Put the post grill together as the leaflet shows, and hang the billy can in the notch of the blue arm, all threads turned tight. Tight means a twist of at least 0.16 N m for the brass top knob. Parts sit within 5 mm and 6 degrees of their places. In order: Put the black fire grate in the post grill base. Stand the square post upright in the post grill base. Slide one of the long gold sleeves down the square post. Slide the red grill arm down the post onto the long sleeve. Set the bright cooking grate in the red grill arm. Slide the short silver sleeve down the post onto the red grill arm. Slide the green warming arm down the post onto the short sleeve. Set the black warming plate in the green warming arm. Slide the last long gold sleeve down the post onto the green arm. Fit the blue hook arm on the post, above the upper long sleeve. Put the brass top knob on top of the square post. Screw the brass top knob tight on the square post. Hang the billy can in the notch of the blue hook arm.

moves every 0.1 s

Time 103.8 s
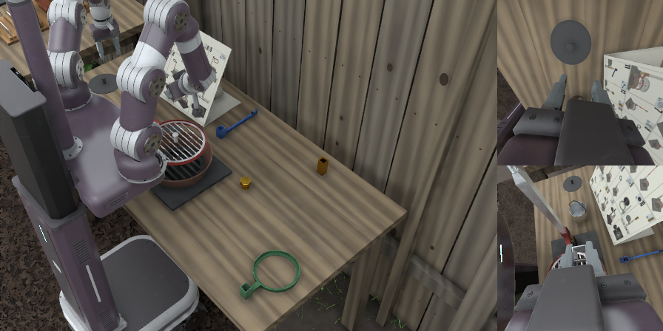C546 R440787606454569556578502562024e450684550 L370816695499600500589501545050e368704652

hold
hold
hold
hold
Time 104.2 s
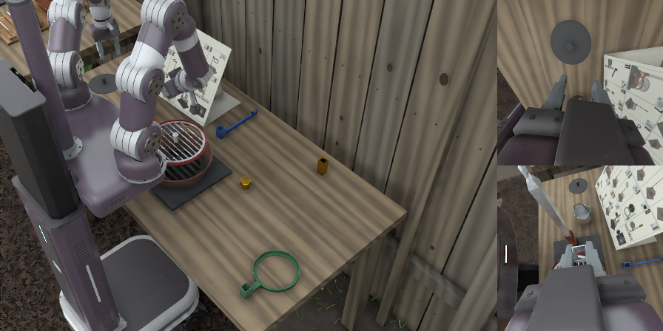C546 R436786607451568554574500567024e450684551 L370816695500600500589500545050e368704652

hold
R499498498 L500497499
R500492498e500493501 L500492499e500493501
R500485498e501486501 L500485498e500486501
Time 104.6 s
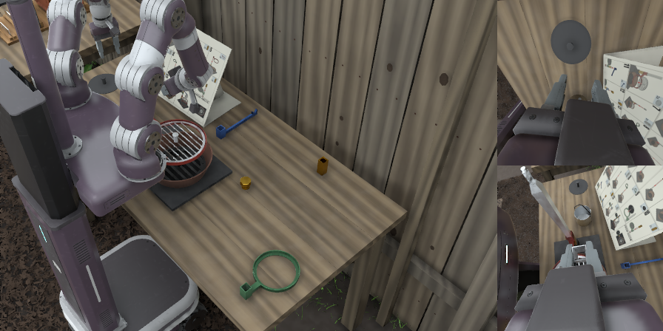C546 R436784607451568555574500567024e449682550 L370815695500600500589500545050e368703652

R500479499e500480500 L500478499e500480500
R500474499e498477497 L500473499e500477498
R500474498e498477497 L500473499e500477499
R500476498e499478499 L500476498e500478500
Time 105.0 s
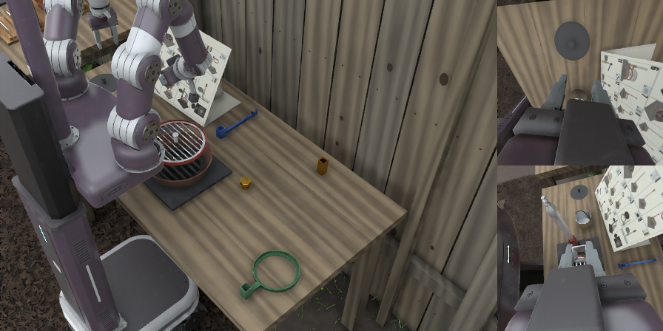C546 R436773606451568555574500567024e449673549 L370803695500600500589500545050e368693652

R500478499e501479501 L500478498e500479501
R500478499e501479501 L500478499e500479501
R500478499e500478501 L500478499e500479501
R500477499e500478500 L499477498e500479500
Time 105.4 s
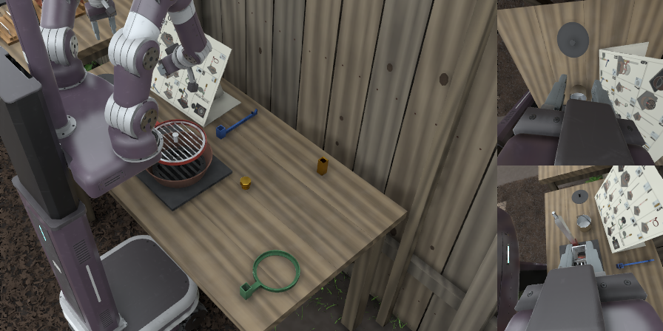C546 R436764607451568554574500567024e449663549 L370794695500600500589500545050e368684652

R500478498e500479500 L499478498e500479500
R500479498e501480501 L500479499e500480501
R500483498e503482505 L500483499e500482503
R500490499e503488505 L500489499e500489503
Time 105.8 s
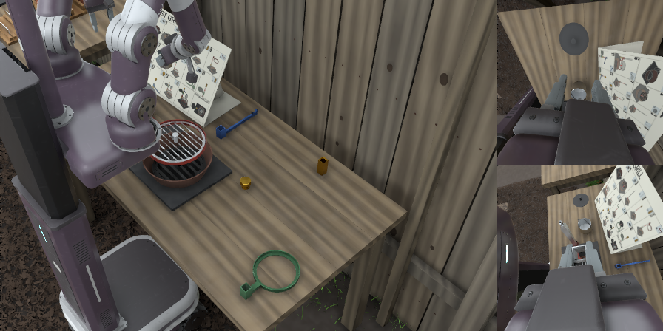C546 R436756607451568554574500567024e449654550 L369786695500600500589500545050e368675652

R500496499
hold
R500498498 L500498498
hold
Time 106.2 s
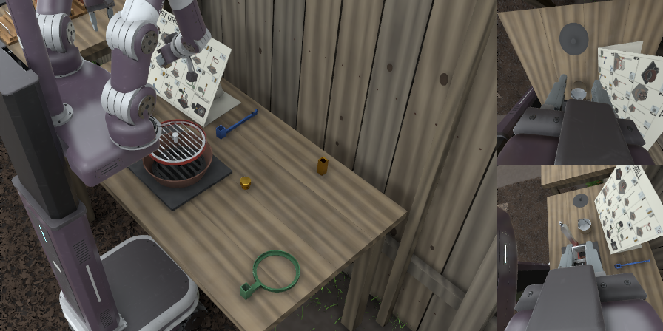C546 R436756607451568554574500567024e450653551 L369786695500600500589500545050e368674652

hold
R485492505
R470487513
R459486517
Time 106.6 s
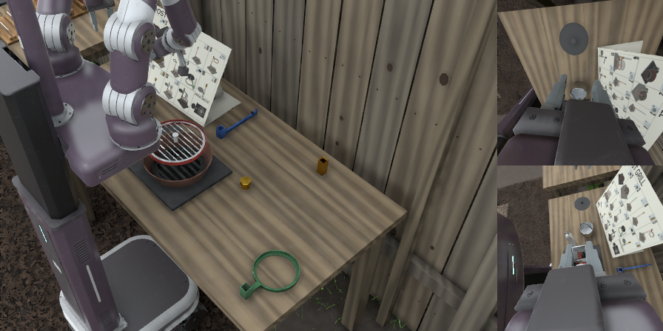C546 R428752611451568554574500567024e445652550 L370786695499600500589501545050e368674652

R455490518500500500500
R461499515
R472508511
R485508505
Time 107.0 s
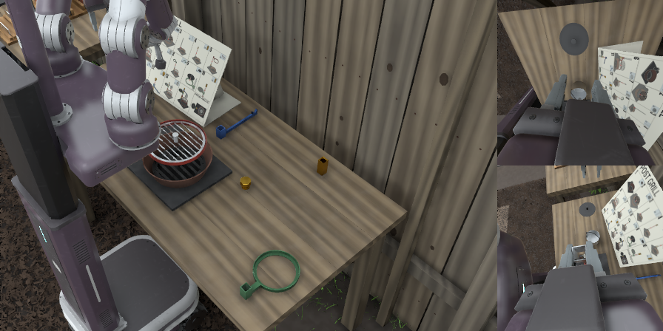C546 R413753617451568554574500567024e436652554 L369786695500600500589500545050e368674652

hold
hold
hold
hold
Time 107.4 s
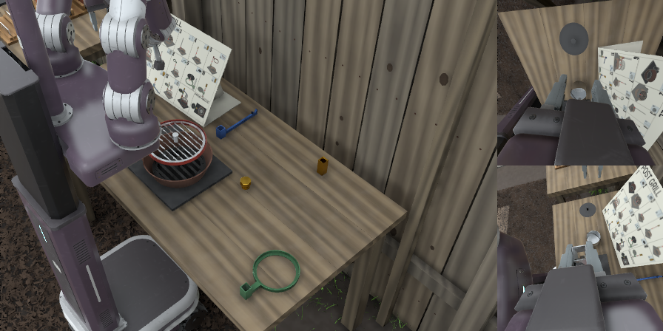C546 R412754617451568554574500567024e435653555 L370786695500600500589500545050e368674652

hold
R500507498
R500514498500499500500
R500517498
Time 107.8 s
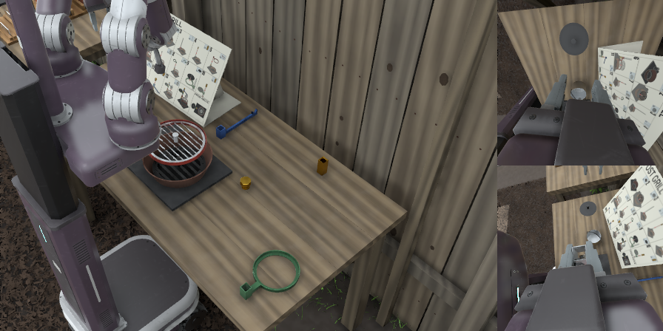C546 R412758617450568554574500568024e436655557 L369786695500600500589500545050e368674652

R500518498
R500518498
R500519498
R500523497
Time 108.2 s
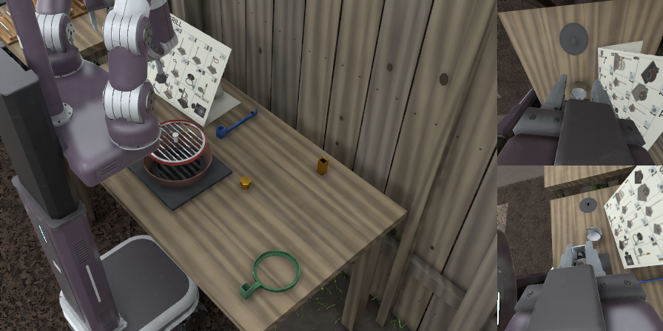C546 R412767617450568554574500568024e437661564 L369786695500600500589500545050e368674652

R500529498
R500539499
R500547498
R500550498
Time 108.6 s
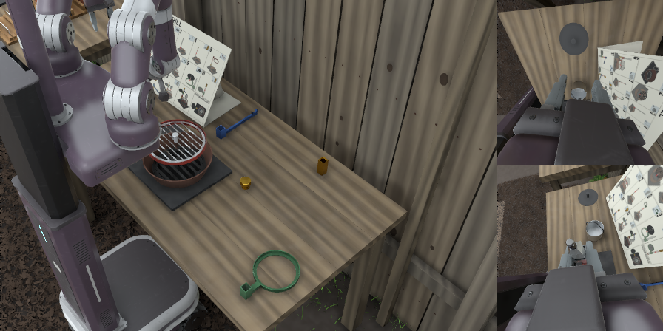C546 R412782617450568554574500568024e439675576 L370786695500600500589500545050e368674652

R500548498
R500542497
R500534497
R500524498
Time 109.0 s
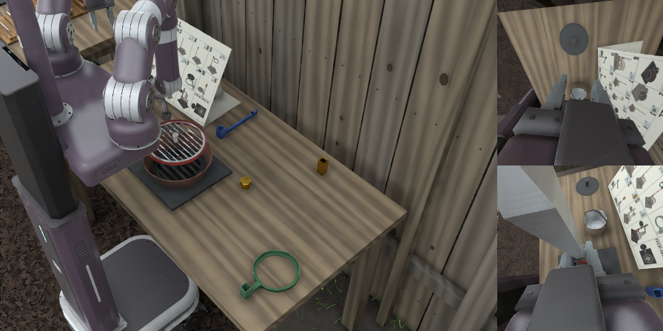C546 R412803617450568554574500568024e441693585 L369786695500600500589500545050e368674652

R500516498
R501508498
hold
hold
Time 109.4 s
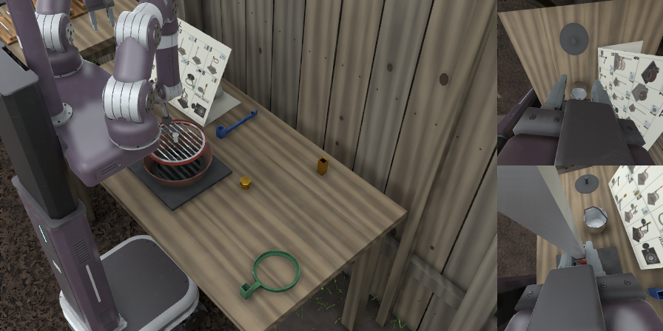C546 R412806617450567555574500567024e441698586 L369786695500600500589500545050e368674652

hold
R500501498498500500526
hold
hold
R500499499
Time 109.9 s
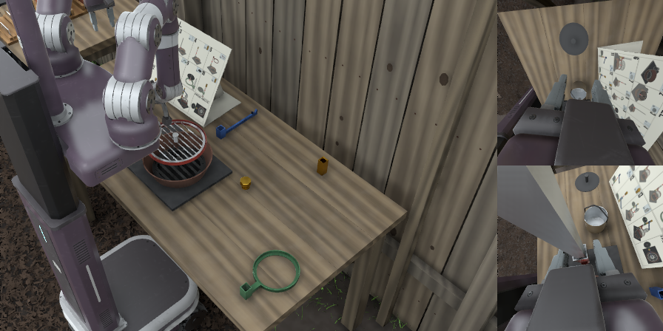C546 R412806617450568554574501567050e441698586 L370786695499600500589501545050e368674652

R502497497500501500500
R513490485498505500500
R526485472495510501500
R534490465493512504500
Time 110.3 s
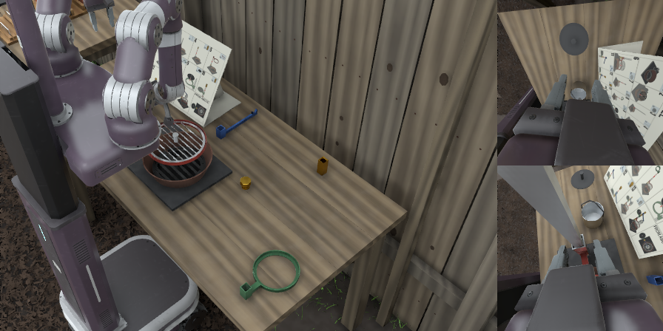C546 R418803611454570555579504561050e446694583 L369786695500600500589500545050e368674652

R538498464492512507500
R540505465493512508500
R540508466494513508500
R540510466496515509500
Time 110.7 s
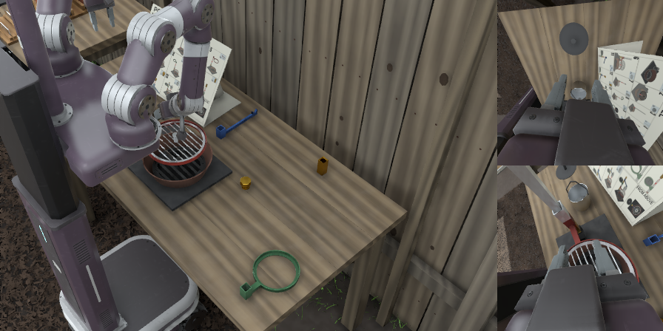C546 R435804597457571556588518545050e467695573 L370786695500600500589500545050e368674652

R539510467497516509500
R540509467499516508500
R541509467500516507500
R542510467502516505500
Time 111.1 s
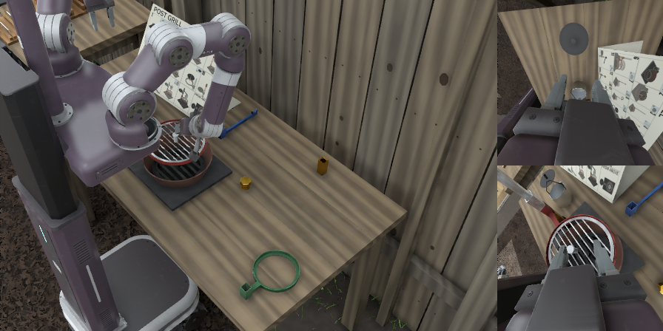C546 R453808583462567564592530523050e489703553 L370786695500600500589500545050e368674652

R542510468503516503500
R542510467503514501500
R543510467503511499500
R543511466503509496500
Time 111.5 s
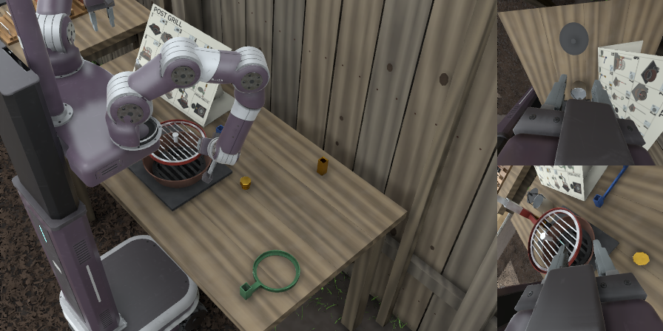C546 R469812571473563573594532507050e500709527 L370786695500600500589500545050e368674652

R541511465503507494500
R536511462502506494500
R531511458501506495500
R521511453500507497500
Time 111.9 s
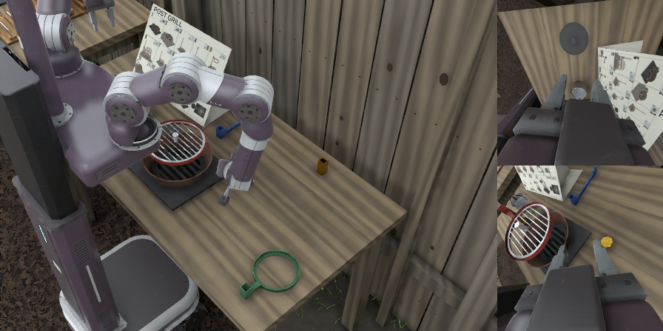C546 R486817555485561578597525498050e502714506 L370786695500600500589500545050e368674652

R512511449500508498500
R507511449500510499500
R504510450499512500500
R503509453499514500500
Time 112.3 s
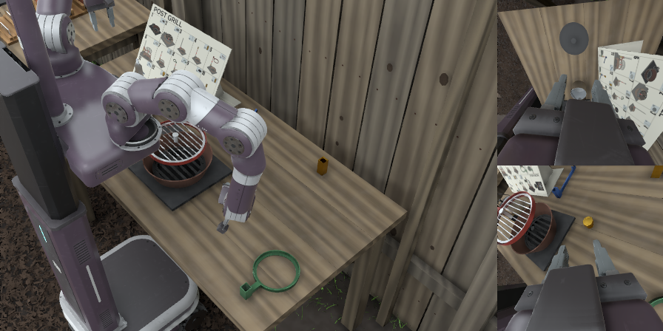C546 R491822534497561580596523485050e495718483 L370785695500600500589500545050e368674652

R503509457499517500500
R504509457499518499500
R504509454499518498500
R504510450497518498500
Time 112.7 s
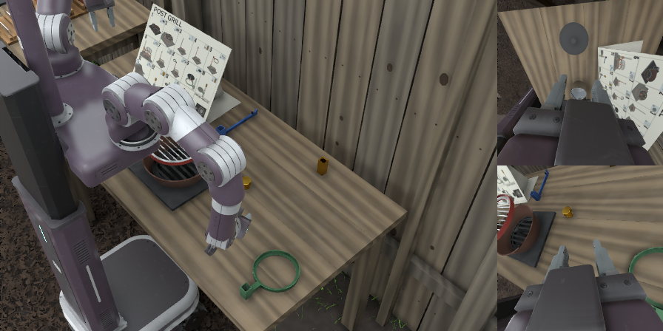C546 R493826512521561576589522459050e483722465 L370785695500600500589500545050e368674652

R504511447496517497500
R504511446495516497500
R504511445494514496500
R503512445493513496500
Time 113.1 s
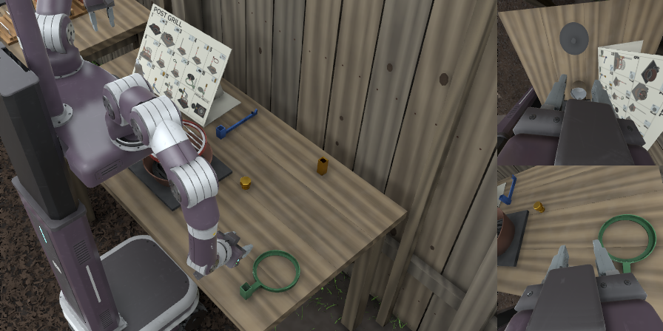C546 R495831489540564565577514438050e469725454 L370785695500600500589500545050e368674652

R503512444492511496500
R502511447491509496500
R502509453491508496500
R501506471
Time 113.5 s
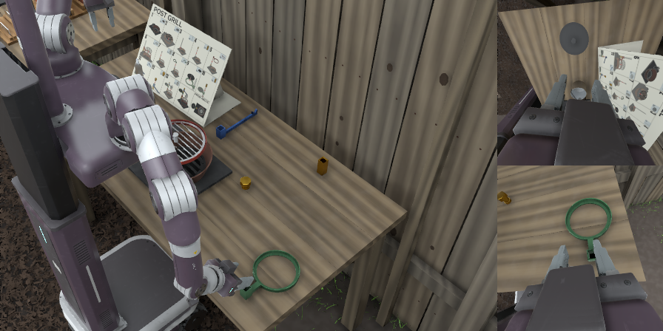C546 R496835467553568551568502427050e460728448 L370785695500600500589500545050e368674652

R501502489498502500500
hold
hold
hold
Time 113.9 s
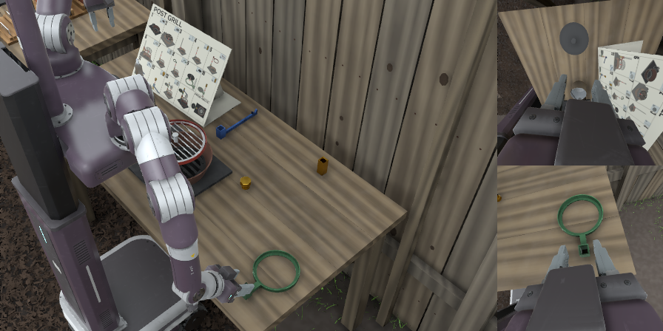C546 R497836464554569549567501426050e459729448 L370785695500600500589500545050e368674652

hold
R499499501
hold
hold
hold
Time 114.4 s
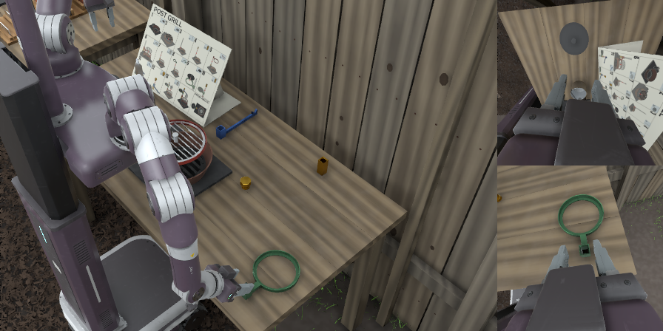C546 R497836464554569549567501426050e459729448 L370785695500600500589500545050e368674652

R504516498500500499500
R508531497499501499500
R511532503
R512524507
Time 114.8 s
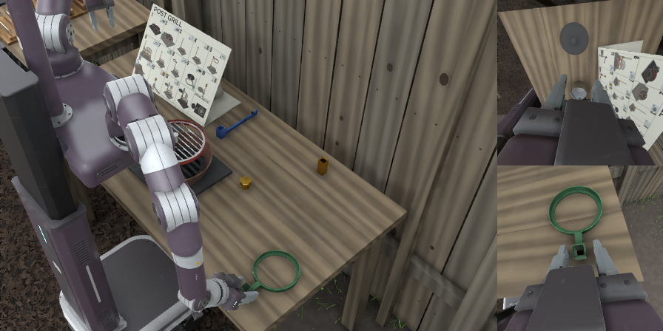C546 R500847465555568549566500425050e461739450 L370785695500600500589500545050e368674652

R507513506
R502504502
hold
R499499500500500500460
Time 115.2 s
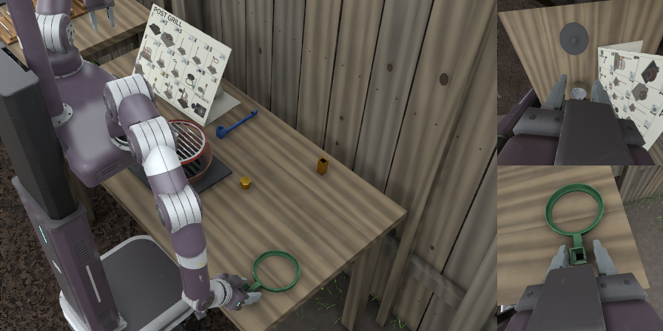C546 R502849465555568548566500425045e462743451 L370785695500600500589500545050e368674652

R499499500500500500460
R500500500500500500470
hold
R500496501
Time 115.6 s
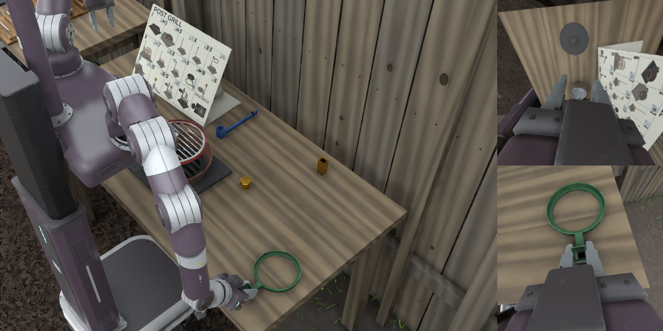C546 R501849466555569548566499425024e462742451 L370785695500600500589500545050e368674652

R500478505
R499459512501498499500
R497455526501494499500
R496459539501491499500
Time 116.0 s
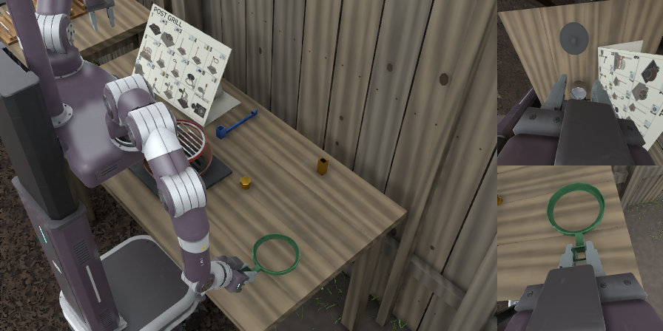C546 R501836471553569549569499427024e465728451 L370785695499600500589500545050e368674652

R496464546501490499500
R496467548502489499500
R495469549502489499500
R495469549502489499500
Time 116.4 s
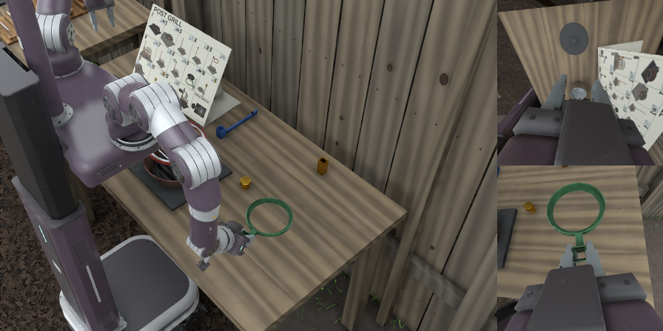C546 R499821494544569558580499440024e472713458 L370785695499600500589500545050e368674652

R495469549501488499500e522473523 Le501500500
R495469549501488499500
R495468549502489499500
R494468549502489500500
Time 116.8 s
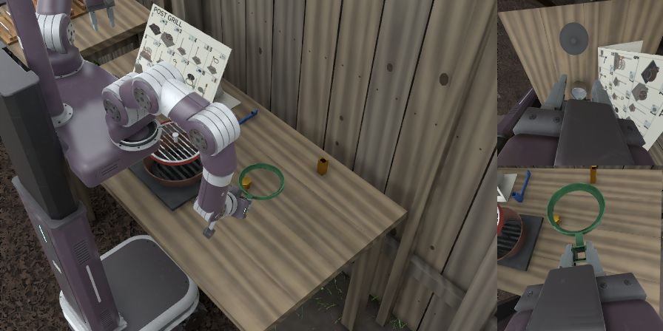C546 R497808515533569564589499454024e482701471 L370785695499600500589501545050e368674652

R494469549502489500500
R494469549502489499500
R494469548502489499500
R494469548502489499500
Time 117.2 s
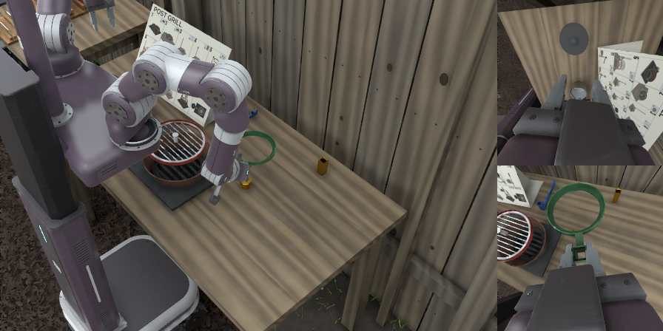C546 R495796536523569568595500469024e488689490 L370785695499600500589501545050e368674652

R494468548502489499500
R494468547502489500500
R494469546502488500500
R494469547502488500500
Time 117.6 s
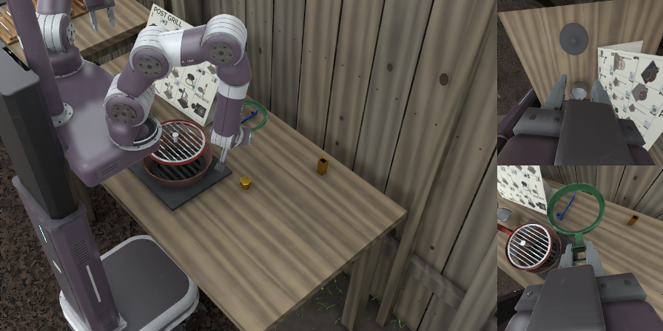C546 R492783557511569571599500485024e487676512 L370786695499600500589501545050e368674652

R495469547502489499500
R495469547502489499500
R495468546502489500500
R495468546502489500500
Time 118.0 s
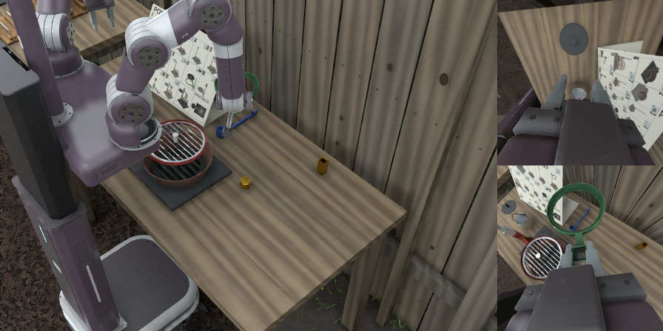C546 R490770577499569572600500501024e478664529 L370786695499600500589501545050e368674652

R495468546502489500500
R495468547502489500500
R496468547502489500500
R494468546502489500500
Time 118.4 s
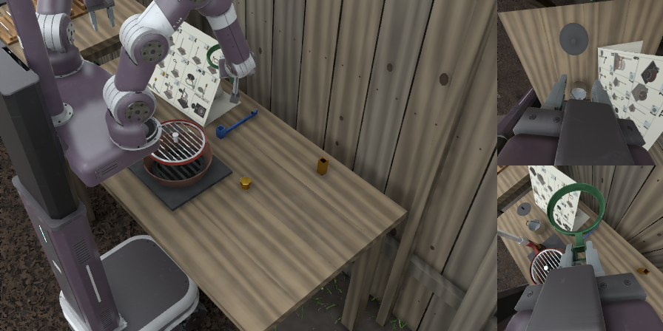C546 R488758598487569571598500518024e468657539 L370786695499600500589500545050e368674652

R486470543502489500500
R476473538502490500500
R462480526502489500500
R450488512502489500500
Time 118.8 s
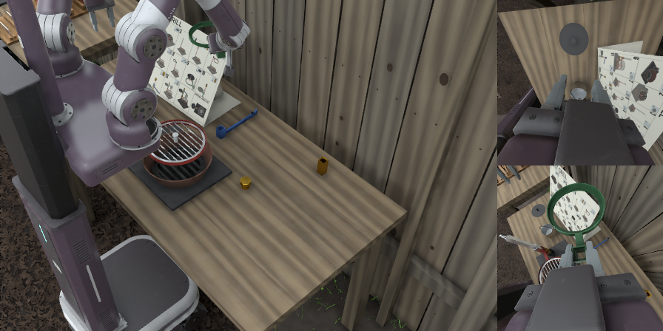C546 R475749612477569568594499533024e460653544 L370786695499600500589501545050e368674652

R444494503502489501500
R443496499502489501500
R443497498501489501500
R442498498501488501500
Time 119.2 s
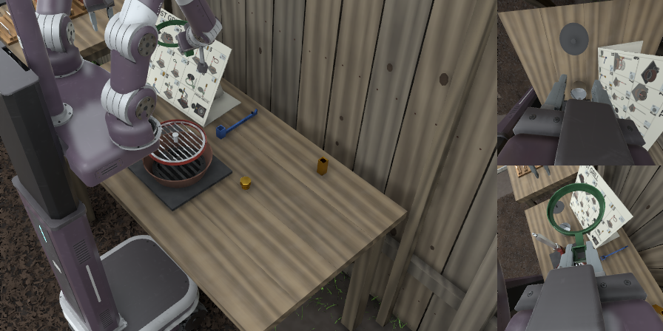C546 R450749612466569564588499547024e450650545 L369786695500600500589500545050e368674652

R442498498501488501500
R443498498501489501500
R443499499501489501500
R444501501501489501500
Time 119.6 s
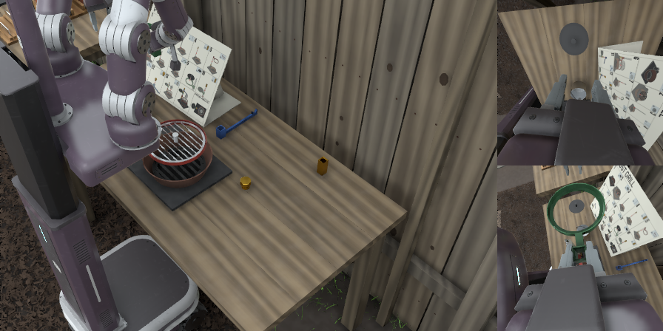C546 R425749612456569557579500561024e440649546 L369786695500600500589500545050e368674652

R453508511501491501500
R464514518501493501500
R479510513
R493502504
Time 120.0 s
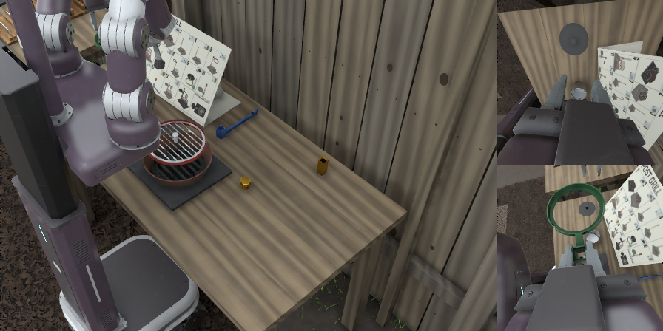C546 R412754618452569554574500567024e435653555 L369786695500600500589501545050e368674652

hold
hold
hold
R499498500501500501500
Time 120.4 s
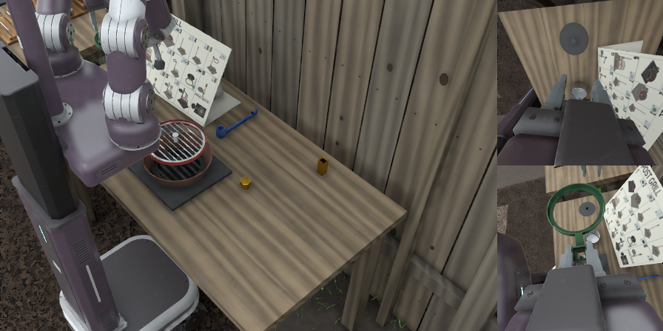C546 R413754618452569554574500567024e435653555 L370785695500600500589500545050e368674652

R499502499 L498509500500503500500
R499507497502499502500 L494525501499509500500
R499511496 L490539503498514500500
R500514497 L489547504498517499500
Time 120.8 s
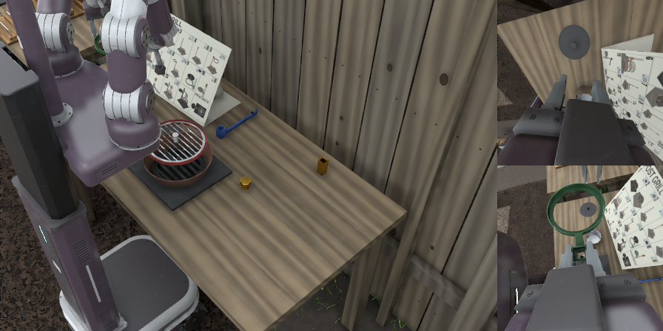C546 R412758617450567555574500568024e436655558 L367798697500600497595501531050e367682657

R500516498 L488550504500518499500
R500516498 L487550504501518499500
R500516498 L488550505502518499500
R500517497 L488550505503518500500
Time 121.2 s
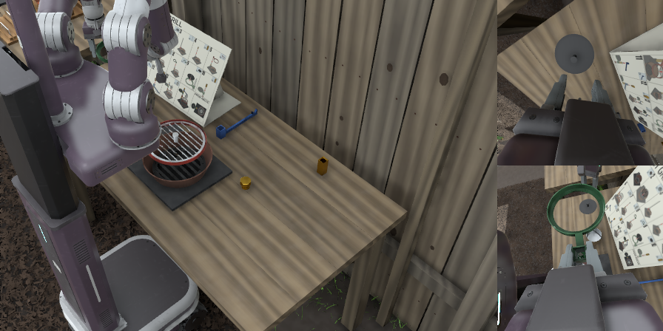C546 R412766617450567554574500567024e437661563 L361821699500600497600500505050e363701665

R500524498 L489546504503515500500
R500532499 L490539504502508500500
R500538498 L493527502
R500541498 L497512501
